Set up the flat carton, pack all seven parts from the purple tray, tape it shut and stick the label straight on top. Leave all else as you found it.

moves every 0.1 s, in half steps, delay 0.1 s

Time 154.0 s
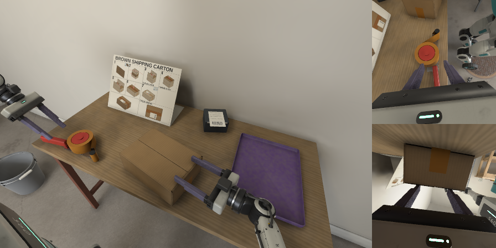C542 R497633337418506557443500418090e541608228 L361638381556582487477500403065e293594322

hold
L505502502
hold
L503502503
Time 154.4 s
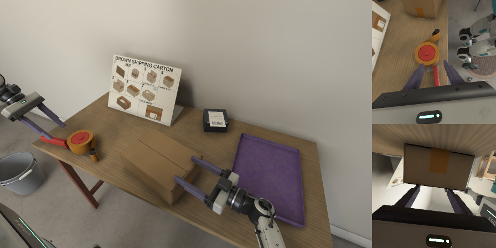C542 R497633337418506557443500418090e541608228 L362638381556582487477500403065e293594323

hold
hold
hold
L503556501500498500500
L505608502500496500500
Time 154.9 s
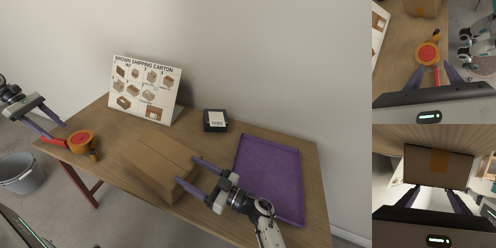C542 R497633337418506557443500418090e541608228 L362639381556582487477501403065e293594322

L503606501
L500572500500500500460
L500538500500500500460
L501514502500500500460
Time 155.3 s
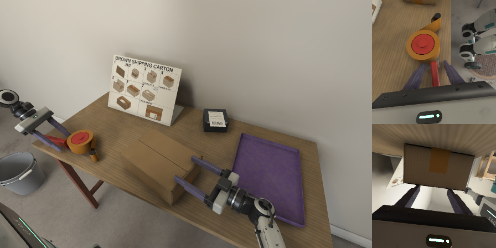C542 R497633337418506557443500418090e541608228 L362659381556582487478500402065e293594322

hold
L501502502499500503460
L502502499499500503460
hold
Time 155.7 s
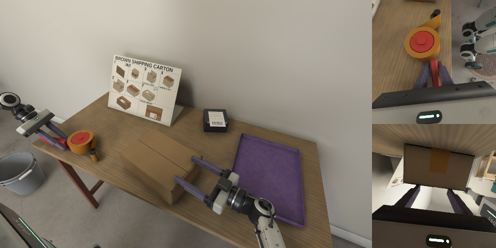C542 R497633337418506557443500418090e541608228 L362660381556582487478500402022e293594322

hold
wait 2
L513448499502500499500
L524398496505502498500
L547382488511508495500
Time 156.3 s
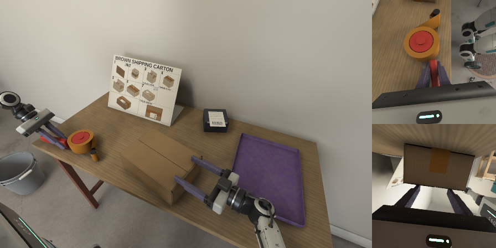C542 R497633338418506557443500418090e541608228 L364652381555582488478501402022e292594322

L568392481516514493500
L585404476525518491500
L593414473531522491500
L599424472537528490500
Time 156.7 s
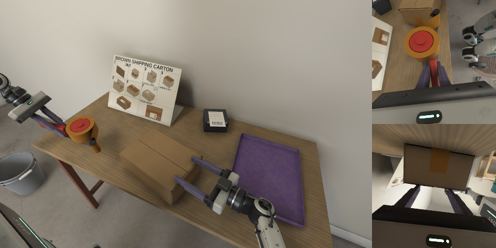C542 R497633337418506557443500418090e541608228 L379630376557582495468517407022e294593324

L605428471542532491500
L609434470542532492500
L609436470543530494500e537478545
L611438469543530494500e543468549
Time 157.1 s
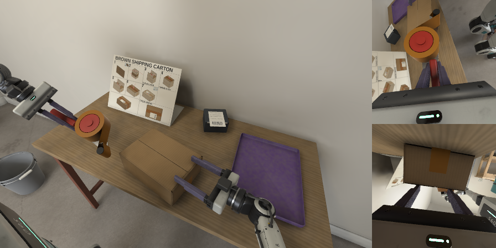C542 R497633337418506557443500418090e541608228 L402615369560580508449546427022e301590334

L611440469544530496500e560462557
L613444468544530500500e570458561
L613446468544528500500e584450557
L614448466545528502500e592446551
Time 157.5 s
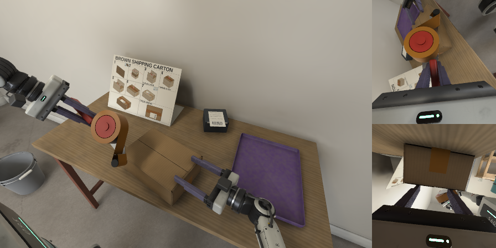C542 R497633337418506557443500418090e541608228 L429601361562575523434566464022e317579348

L614450466545528504500e602442543
L615452467544526505500e612440532
L615454469544524507500e619438518
L617456468545524509500e624438505
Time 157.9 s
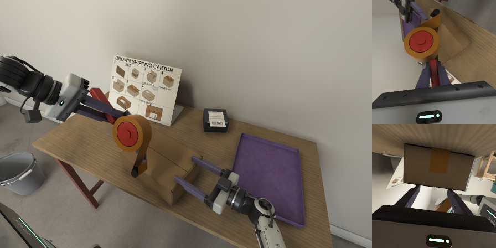C542 R497633337418506557443500418090e541608228 L450592354564569534427568498022e343565355

L616458467546524510500e624440489
L616460467547524512500e622444475
L617466468545522513500e621450462
L619476468541518513500e618460455
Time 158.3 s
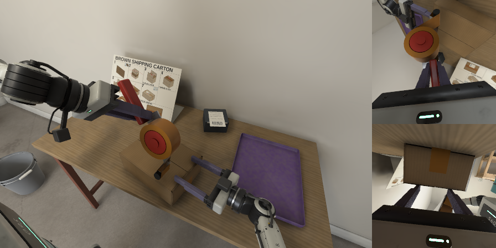C542 R497633337418506557443500418090e541608228 L476583346564561547423554534022e371552350

L619488468535516511500e615474448
L619504468528512510500e609490446
L609514470520508506500e600502445
L567512484510504502500e558506468
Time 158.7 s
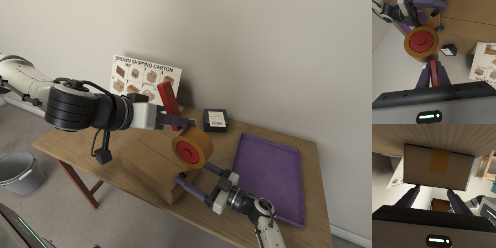C542 R497633337418506557443500418090e541608228 L502582338563555554423536553022e397549337

L522504501e516504493
Le497500503
hold
L502500504
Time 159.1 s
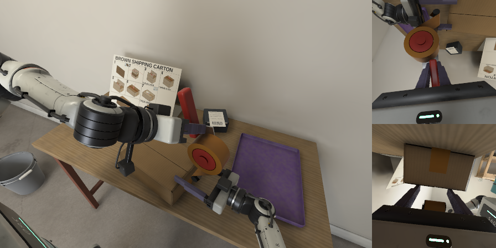C542 R497633337418506557443500418090e541608228 L507584336564554555424534555022e399549336

L502500504
hold
L500502504
hold
L502500504
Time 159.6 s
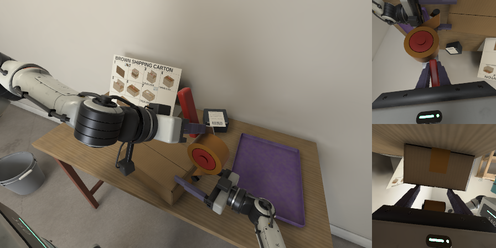C542 R497633337418506557443500418090e541608228 L507584336564554555424534555022e399549336

hold
hold
L503536501502500499500
L503572501503500503500
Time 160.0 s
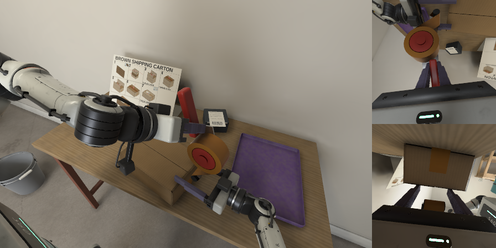C542 R497633337418506557443500418090e541608228 L507584337564554555424534555022e399550337

L503586501504500505500e518524505
L499578503504500505500e518520501
L492556506508500509500
L488530512512500517500
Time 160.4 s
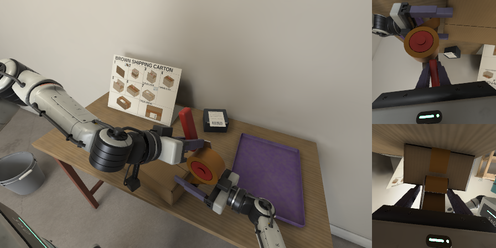C542 R497633337418506557443500418090e541608228 L507602337562553558422528556022e403554337

L491510508
L492500508502498505500
L491486510502498504500
L490470513501498502500
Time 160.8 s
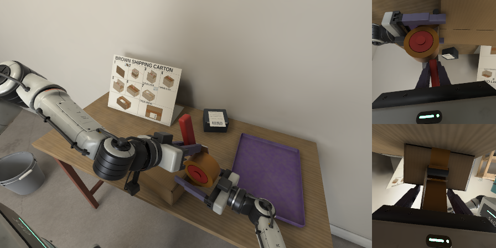C542 R498633337418506557443500418090e541608228 L506604337560554559422524558022e402554338

L487462515500498500500
L487460515499498498500
L487462515500498500500
L487462515500498500500e481480497
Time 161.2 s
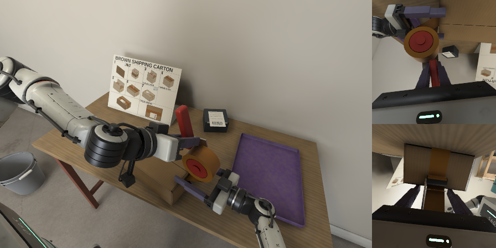C542 R498633337418506557443500418090e541608228 L504596339562554557423529557022e398552340

L483470516499498498500
L480482520499498498500
L475496522498500495500
L467504530495500493500
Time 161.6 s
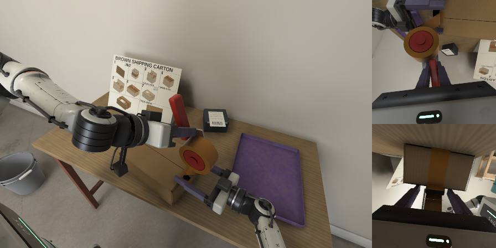C542 R497633337418506557443500418090e541608228 L500590341564553556424533555022e391551343

L455510537495498493500
L447516543493498494500e436512532
L440520548493500494500
L434524553490500493500
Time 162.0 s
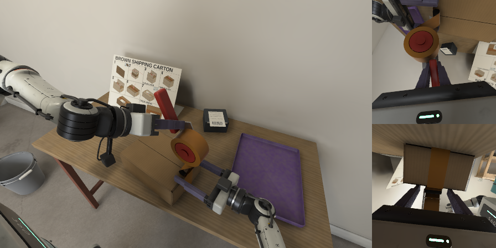C542 R497633337418506557443500418090e541608228 L488590350570549552428545553022e376555351

L429526557490500491500
L429526557490498491500e401540524
L430526555492498492500e401536513
L430526555492500492500
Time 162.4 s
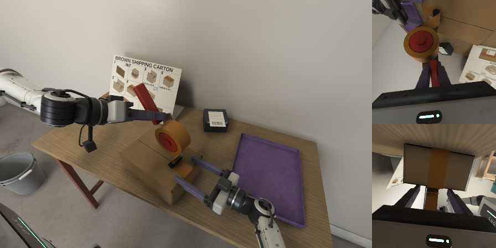C542 R497633337418506557443500418090e541608228 L475592360575545549434557549022e353565357

L428526555490500493500
L429524557490500493500
L431522556492498492500
L430522555492498492500e412538469
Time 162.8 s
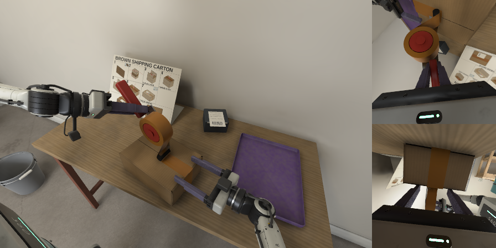C542 R497633337418506557443500418090e541608228 L459595371580541545441567544022e330577354

L430522555492500492500e415534461
L430522555492500491500e420536456
L430524555491498489500
L432526554493498488500
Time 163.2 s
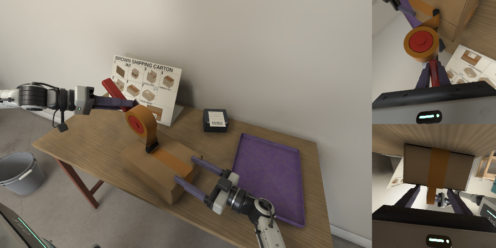C542 R497633337418506557443500418090e541608228 L444599382584536541448577538022e312585345

L432526554491498489500
L432524554492500491500
L437516551496500495500
L446510546
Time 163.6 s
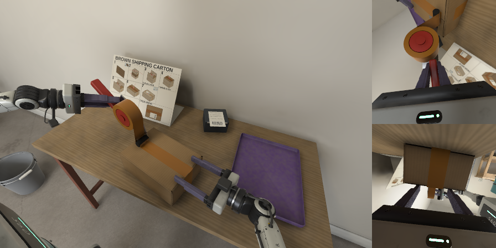C542 R497633337418506557443500418090e541608228 L429603393588530538458585531022e301591335

L469516529504498505500
L493524510
L513516494
L522514486
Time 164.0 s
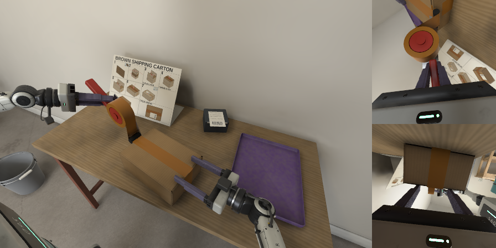C542 R497633337418506557443500418090e541608228 L423607397586531540455583532022e300592333

L520518487
L517524488
L514530492
L515528489495502493500
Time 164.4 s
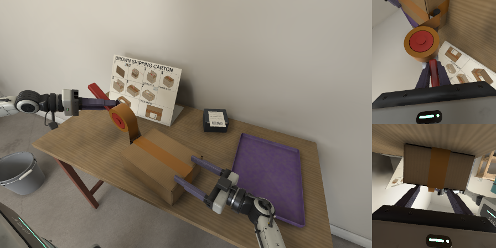C542 R497633338418506557443500418090e541608228 L424613397585532541453581534022e301592334

L528504479502502504500
L543480468509502516500
L548466466513502520500
L549464468515502520500e538472536
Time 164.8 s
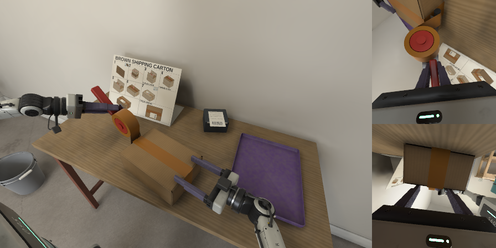C542 R497633337418506557443500418090e541608228 L430612392580541545441570541023e305590339

L547466468514502518500e546462536
L542466471514502516500e542468532
L517466488509502511500
L491462508503502503500
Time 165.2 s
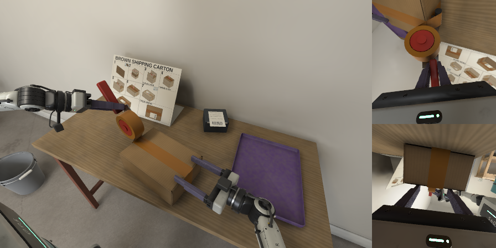C542 R497633337418506557443500418090e541608228 L436607388572548550431553549023e313583345

L488440512503500501500
L503416501504500505500
L516402493505500507500
L516408493504500505500e533452510
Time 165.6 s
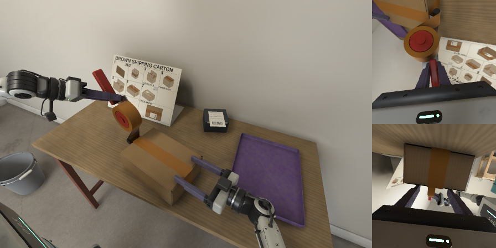C542 R497633337418506557443500418090e541608228 L434592389571549550430549551022e316577346

L509444496
L504480500
hold
hold
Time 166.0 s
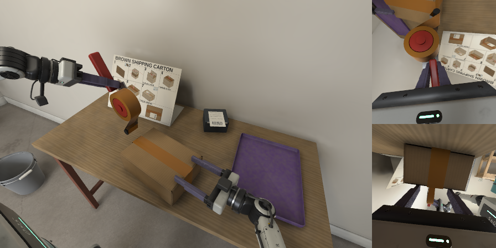C542 R497633337418506557443500418090e541608228 L436582388570550551429547552022e318573347

hold
hold
hold
L502500499
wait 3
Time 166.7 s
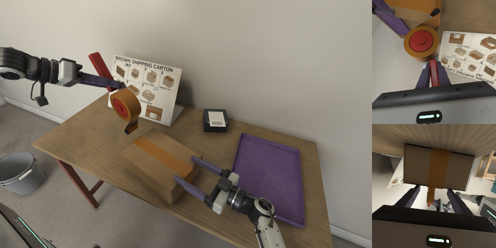C542 R497633337418506557443500418090e541608228 L436582388570549551429547552022e318573347

R503510497 L464530522482492493500
R507486495 L426560541461484486500
R522454486 L413574547444478481500
R535434476 L421572539431470478500
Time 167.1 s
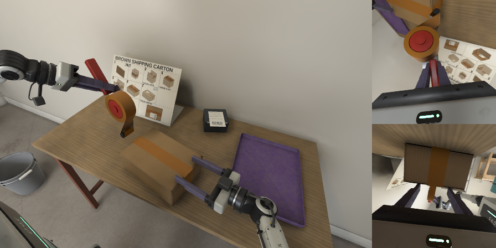C542 R499629336419510557443500418090e542605225 L424593395570556545429564530022e310582342

R528458479 L426574535426462480500
R509486492 L426578535423460483500
L426580535424458485500
L426580535425456489500
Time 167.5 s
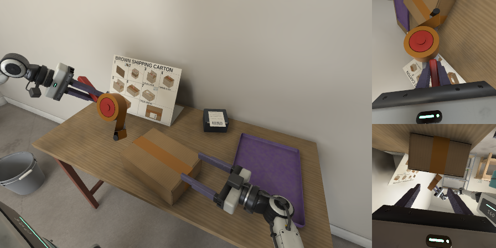C542 R503623333419511557443500418090e542602222 L405613403567569527442571461022e305587339

L427578532425454493500
L429578531427452497500e510496509
L430580530428450501500
L430580530432450504500
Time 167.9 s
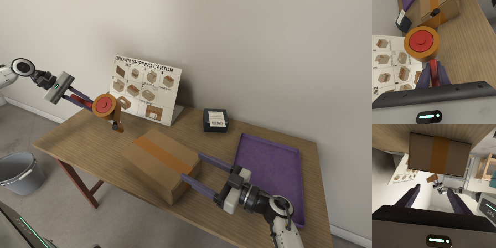C542 R503623333419511557443500418090e542602222 L389630410561579508467535412022e307587341

L434588529439452505500
L438590529448458505500
R500500500 L451590523465472504500
L468588516482484504500
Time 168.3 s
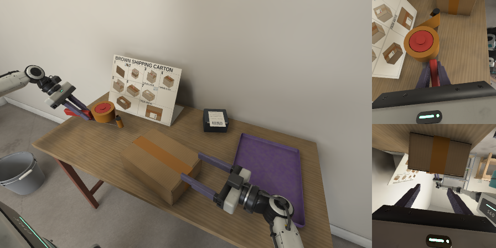C542 R503623333419511557443500418090e542602222 L378648415558582496491502400022e314590347

L484572507
L495548502
L500522500
hold
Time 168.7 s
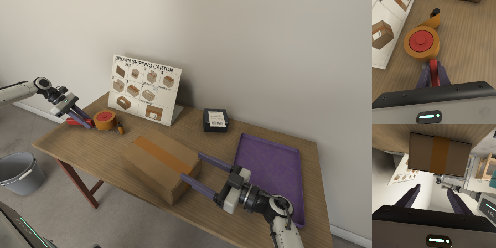C542 R503623333419511557443500418090e542602223 L376660416557582496494500400022e315593348

L499502498
hold
hold
hold
L500498500499500498500
hold
hold
hold
L500498500
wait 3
L500500500500500500532
hold
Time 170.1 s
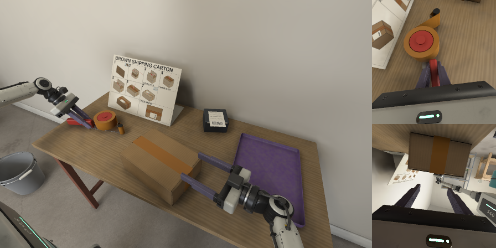C542 R503623333419511557443500418090e542602223 L376660416556582496493499400022e316593348

hold
hold
hold
hold
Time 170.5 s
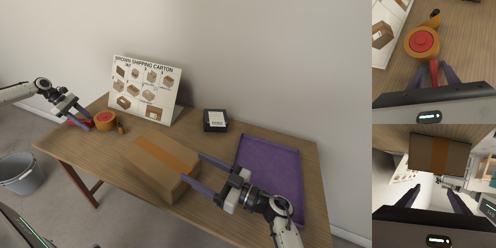C542 R503623333419511557443500418090e542602223 L376659416557582496493499400054e316593348

L500490500
L500446500
R506496504501502497460 L500406500
R527480521507506490460 L496408500
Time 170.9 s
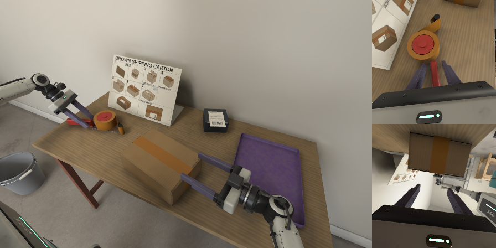C542 R503623334419511558442501418090e542602223 L376649416557582496494500400054e315590347

R548470545516514478460 L491434500
R561482574527524458460 L489454500
R566496596535530441465 L489464500500500500500
R565512605538532431500 L492466501
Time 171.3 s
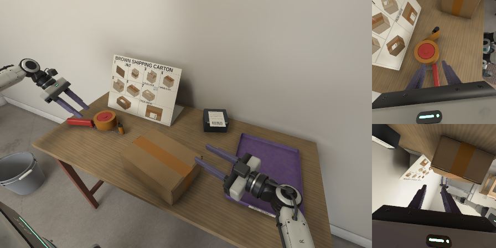C542 R517619351437522575436540434027e542600227 L374636416556582496494500400054e315587347

R564524607533532426500 L492468501
R562534608527532423500 L496468500
R559540605521530419500 L498468501
R554546603513528416500 L504470500
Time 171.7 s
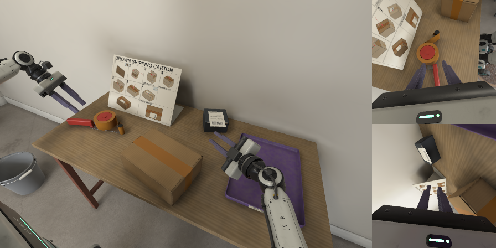C542 R529626372467532589457579456023e541599238 L373630417556582496494500400054e315586347

R550554598508526418500 L511476500e507482501
R543564593505520430500 L515494500e505488502
R534566579501514447500 L519504498
R520540546501508471500 L513508499
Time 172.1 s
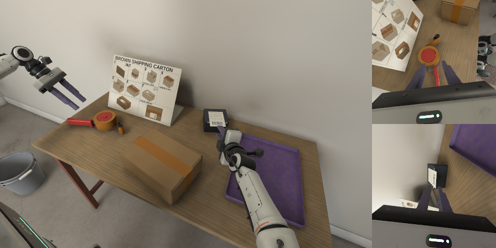C542 R537640393499537593499593463023e535590258 L376627416556583496493500400054e316584348

R510512513
R506504499499504498500
hold
L500502500
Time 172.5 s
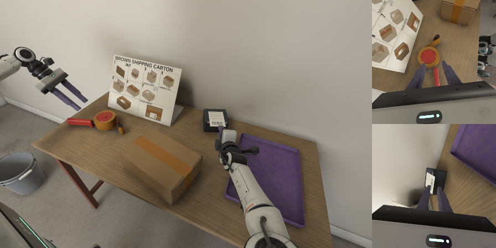C542 R538640394501537593500593463023e533587261 L376627416556582496494500400054e316584348

R502502499
hold
hold
L497500499
R501502497 L497498497
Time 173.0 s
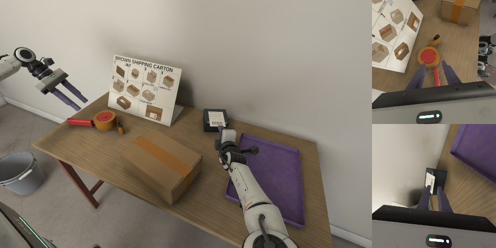C542 R538640394501537593500593463023e532586262 L376628416556582496494500400054e316584348

hold
hold
hold
R499508533
R500516561
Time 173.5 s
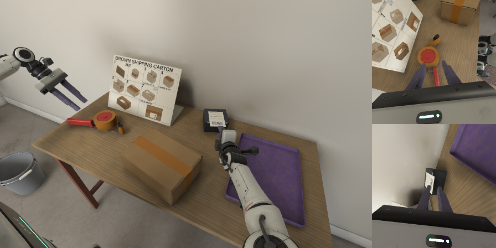C542 R539640394501537593500593463023e532590263 L376627416556582496494500400054e316584348

R501520552
R504510533500500500500
R500500526
R500504524
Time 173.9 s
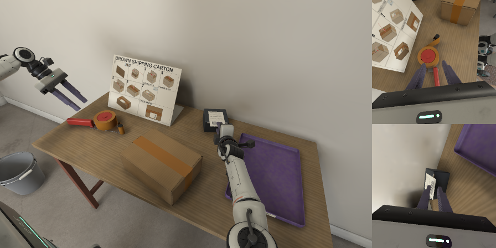C542 R539643404501537593500593463023e527601270 L376627416556582496494500400054e316584348

R500502515
hold
hold
R500500500500500500477
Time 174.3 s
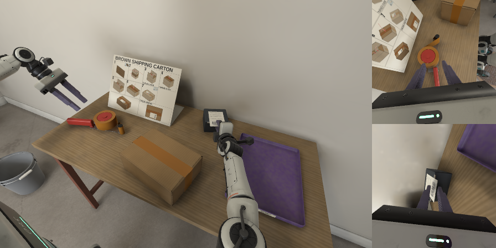C542 R539644407501537593500593463023e525602272 L376627416556582496494500400054e316584348

hold
hold
hold
hold
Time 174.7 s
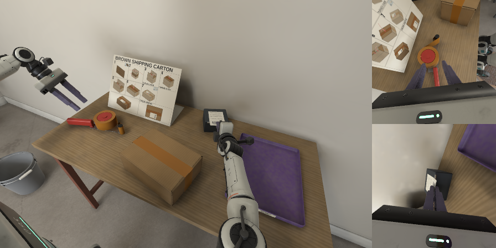C542 R539641407501536593500593464000e525602272 L376627416557582496494500400054e316584348

hold
hold
hold
R501496502
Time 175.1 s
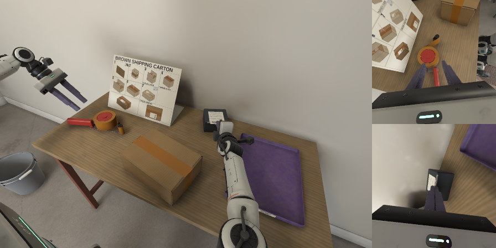C542 R539642407501536593500593464000e526603272 L376627416557582496494500400054e316584348

R501476506498500501500
R500446515506500499500
R500424520513500499500
R499406507513500501500
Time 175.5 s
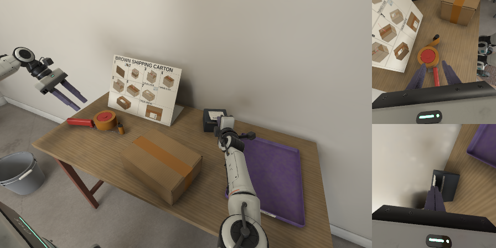C542 R538632410501532595500595468000e525599273 L376627416556582496494500400054e316584348

R500394491513500501500
R501428488509500500500
hold
R498502501
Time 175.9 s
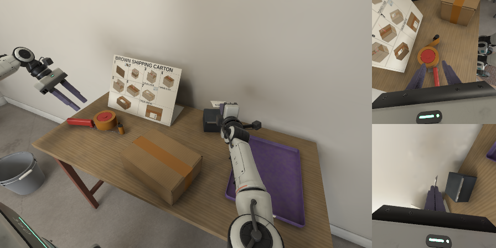C542 R539617408501526597500597474000e528591269 L376627416557582496494500400054e316584348

hold
R493498494502498499500
R465492465499490498500
R437486431497482499500
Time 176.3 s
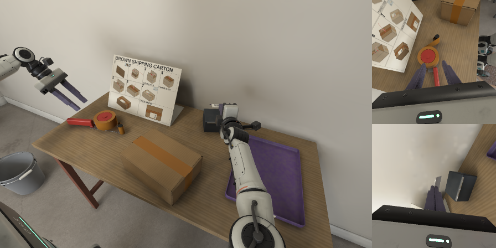C542 R535616406498526597501597474000e530588266 L376627416556582496494500400054e316584348

R419488415496472502500
R411496412496462500500
R413498411497456499500
R412494409497454499500
